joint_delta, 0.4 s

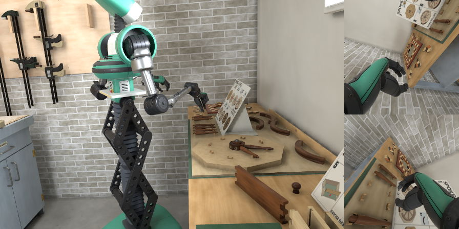R joints 4 14 -26 105 19 -50 -28, 471 -48 964, 37 -4 -93, 61 76 21, 26, tips 15 26 124, 24 67 125, 6 67 125, -10 40 66, -21 39 60. L joints -26 16 24 131 40 -51 -52, 397 360 1055, 48 32 -82, -80 55 -25, 26, tips 15 -26 124, 24 -67 126, 7 -68 125, -10 -41 66, -21 -39 59. Torso joints 447. Base. Camera -444 -1481 1344, 42 88 -23, 89 -45 -7

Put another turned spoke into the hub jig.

R640478427299750537405501t500500500m500499500r500500500l500500500 L500500501501500499501500t500500500i500501500m500500500r500500500l500500500 T499
